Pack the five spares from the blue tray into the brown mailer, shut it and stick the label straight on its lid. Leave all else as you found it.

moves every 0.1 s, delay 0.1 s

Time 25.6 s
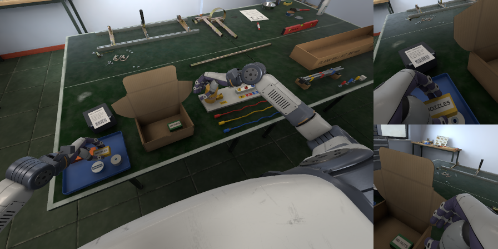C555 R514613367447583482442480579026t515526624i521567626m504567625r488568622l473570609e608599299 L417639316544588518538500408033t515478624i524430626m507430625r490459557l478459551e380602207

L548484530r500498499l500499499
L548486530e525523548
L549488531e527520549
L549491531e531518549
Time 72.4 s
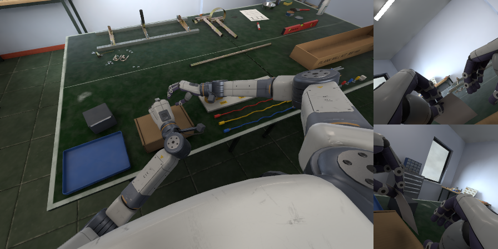C555 R485630375431572488429438535034t515522624i521571625m504572625r488572621l473574610e590573330 L474619353466564569528577442000t515458624i524446625m506447625r490457556l478459551e442630245

hold
L499509497499502502500
R498500499 L500517494498503503500
R489502494 L501521491
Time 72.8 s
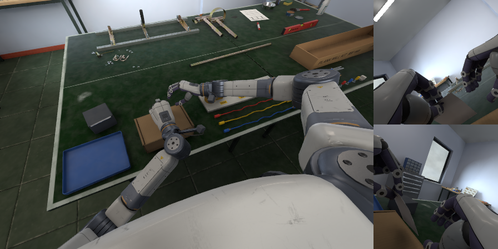C555 R484630375431572488429439535034t515522624i521571625m504572625r488572621l473574610e590573330 L474622351466564569525576441000t515458624i524446625m506447625r490457556l478459551e441630244

R478503489 L503519490
R471505486501500500500 L505519489500500501500
R468506485 L506518489
R470508485 L505518490
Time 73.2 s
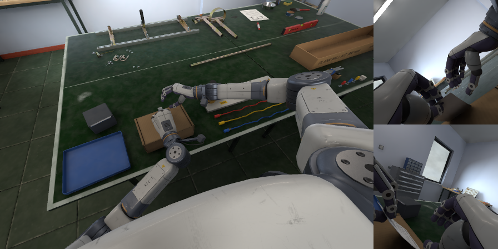C555 R476631371431572488429438535034t515522624i521571625m504572625r488572621l473574610e587575331 L475629348466564568524576440000t515458624i524446625m506447625r490457556l478459551e441631240

R473509486 L504519490
R480511489 L504520492
R487513492 L503518494t500493498i499503499m500505498e498501496
R493515496 L502511497t500498499i500501499m500502499
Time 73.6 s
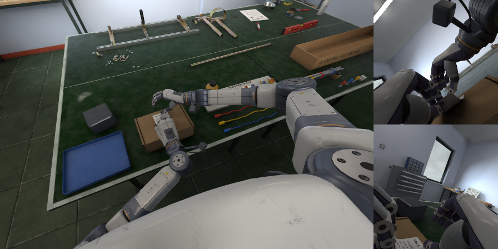C555 R466635366431572489429438535034t515522624i521571625m504572625r488572621l473574610e582581331 L477636344466564569524577440000t515458624i524446625m506447625r490457556l478459551e442633236

R498515499 L500503499t500501500i500499500m500499500
R500510500 Lt500503500i500497500m500496500
Lt500505500i500495500m500494500
Rt498496501 L500500500t500510500i500493500m500492500r500502504l500500503
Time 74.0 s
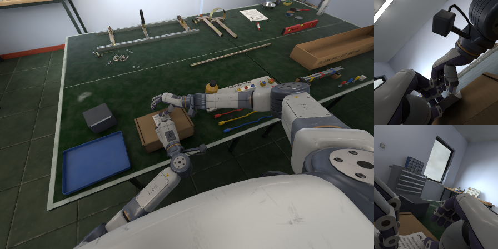C555 R465639365431572489430438535030t517526623i521571625m504572625r488572621l473574610e579584331 L477638344465564569524577440000t515459624i524444625m506444625r490457556l478459551e441633236

Rt498494501 Lt500511500r500501504l500501503
Rt497493501 Lt500510500r500502507l501502506
R500503500 Lt500507500
Rt496491502 L503499495r500500504l500500503
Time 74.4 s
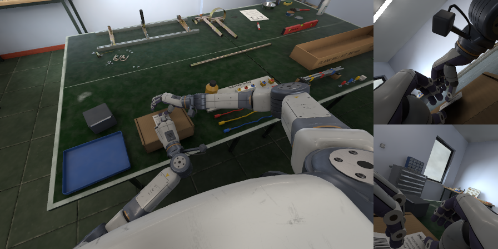C555 R465639365431572489430438535030t517527623i521571625m504572625r488572621l473574610e579584330 L477638344465564568524577440018t516471624i524438625m506438625r490459561l479460556e441633236

Rt496490502 L506499488t499508500i500495501m500495501r500500502l500500502
Rt495490502 L508499481t499513499i500490500m500490500r500500502l500500502
Rt493489501 L508498477t499514499i500491500
L506499473t499511499
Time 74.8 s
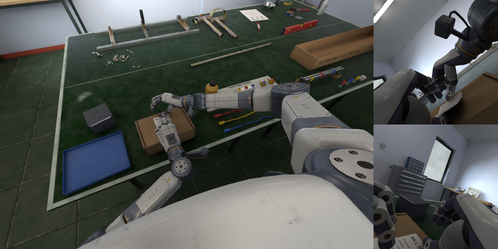C555 R465639365431572488430438535031t519525624i521571625m504572625r488572621l473574610e579584331 L479638339465564569524577440033t515479624i524431625m506431625r490459565l479461559e441633234

Rt492489500 L501500473500500499500r500501501
Rt492488500 L491505478499502499500t499502500
L481509485499503498500t499500500e473499483
Rt491488501 L473513490499504498500t500497501
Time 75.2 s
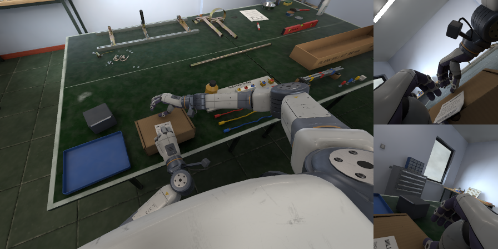C555 R464639365431571488430438535032t517525624i521571625m504572625r488572621l473574610e579584331 L478638329468565569524576439043t516486623i524428625m506428625r490460566l479461559e439635226

Rt491488501 L470515491499504497500t498497501
Rt491487501 L472516493499504497500t497496501
R502505501 L477516495499504498500t500495500
R507506492t491487500 L487517498t500496500
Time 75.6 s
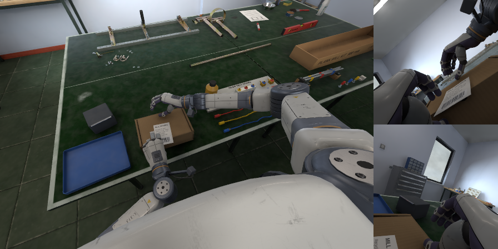C555 R464639365431571488430438535033t516524624i521571625m504572625r488572621l473574610e579584331 L468644326474567570523575438039t515482624i524428625m506428625r490460566l479461559e426633220

R514507479t492486500 L495517499
R519507468 L500512500
R520506463t498483501
R517506464t501482501 Lm500503500
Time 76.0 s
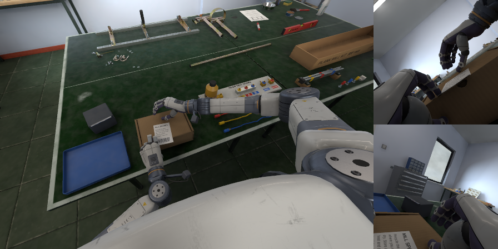C555 R469639356431572489430438534031t508526623i521571625m504572625r488572621l473574610e585586328 L465649325475566570522575438039t515479624i524426625m506425625r490460566l479461559e422632217

R513506466t502482502
R502507473t504482502 Li500503500m500505500
R489506482t505482502
R481506499t507482502 Li500504500m500506500
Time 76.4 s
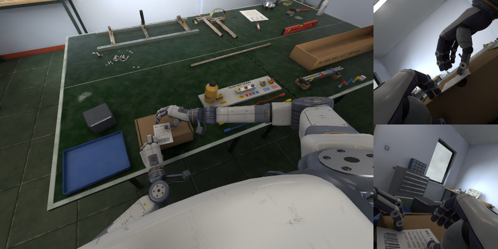C555 R472639345431572490430438534033t509524624i521571625m504572625r488572621l473574610e594588321 L465649325475566571522575438039t515479624i524426625m506425626r490460566l479461559e422632217

R479506516t507483501
R480507529 Li500504500m500507499
R481507536 Li500505500
R484507538t495490501 Lm500508498
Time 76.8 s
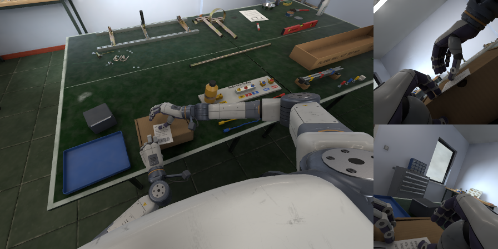C555 R464638351431572488430438535041t525515625i521571625m504572625r488572621l473574610e587589325 L465649325475566571522575438038t515479624i524426626m506425626r490460566l479461559e422632217

R486507538t488496501
R496508533t485501501 Li499505499m501509498
R511508527t483502501
R525507519t482501500 Li499505499m500509498
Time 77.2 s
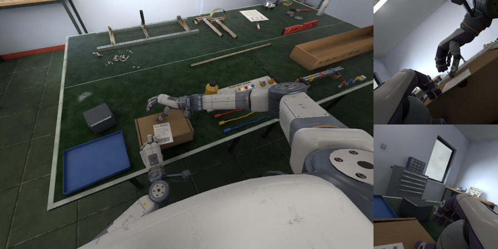C555 R462638363432572487429439535041t528516625i521571625m504572625r488572621l473574610e578585331 L465648325475566571522575438037t515479624i524427626m507426626r490460566l479461559e423632217

R531506512t483498500
R528505498t484496499
R523506482t486494499
R520506470t490492500 Lm500509497
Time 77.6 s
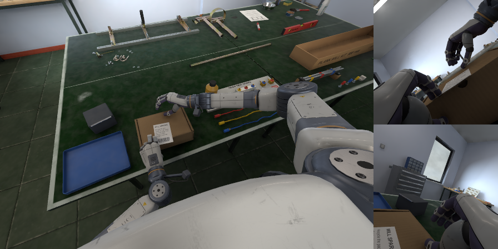C555 R471639365431572489430438535031t512526624i521571625m504572625r488572621l473574610e583583330 L465648325475566571522575438037t515479624i524428626m507427626r490460566l479461559e423632217

R519505465t495489501 Li500504498
R518505464t498487501
R517505466t500487502 Lm499509498
R512505476t502486502
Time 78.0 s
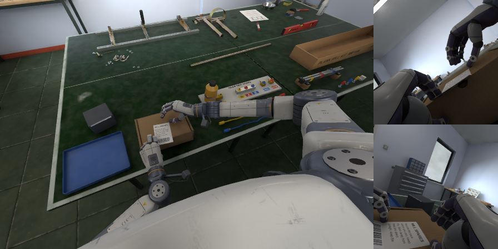C555 R479639352431572489430438534029t504527622i521571625m504572625r488572621l473574610e594584323 L465648325475566571522575438036t515479624i524429624m507427625r490460566l479461559e423632217

R506505488t504485502 Li499503500
R502505497t506485502
Rt507484502
Rt509484502 Li500502500
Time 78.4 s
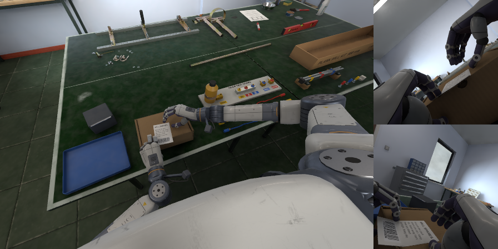C555 R481639347431572489430438534031t507526623i521571625m504572625r488572621l473574610e599585320 L465648325475566571522575438036t515479624i523429625m506427625r490460566l479461559e423632217

R501501499t511473501i500509500m500509500r500509500l500509500 L500501499t500510500i500491501m500498499
R502490499t511462498i500518500m500518500r500515501l500515500 L499488496t500517500i500481501m500489500e495498499
R506479502499502500500t508461497r500515501 L494475494499501498500i500478500m500486500e487496496
R515474506500505500500t503469495r500510500 L481466492499503496500i500488499m500486500e474490492
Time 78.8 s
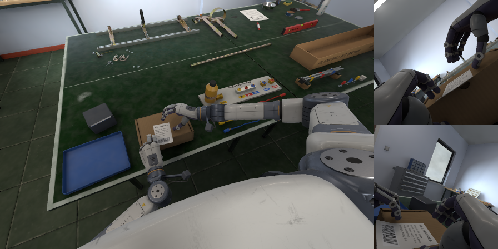C555 R481636347431572489430438535065t520504625i521584626m504584625r488583622l473587610e600583319 L465645323475567570523574437056t515490624i523416626m506422625r490460566l479461559e422632216

R525473511501509501500t500490497l500503499 L467466490499505495500i500498499m500492500e460484486
R535474515502512502500t495513502 L456465490499506494500e450476484
R541477519503514502500t494519503r500501500 L453466490499506493500e446469483
R543477521503515502500t495517503 L456468491499506493500
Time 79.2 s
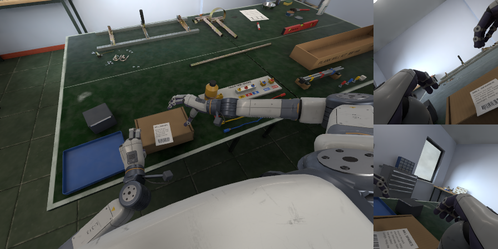C555 R492625352429571500436436543083t519491623i521589625m504589625r488589622l473591609e609578314 L451632320485570570524572434071t515496624i523410625m506411625r490460566l479461559e408626212

R541479520503515502500 L466475493499505495500
R538481518502514501500 L481486497
R530485514502511501500
R516491508
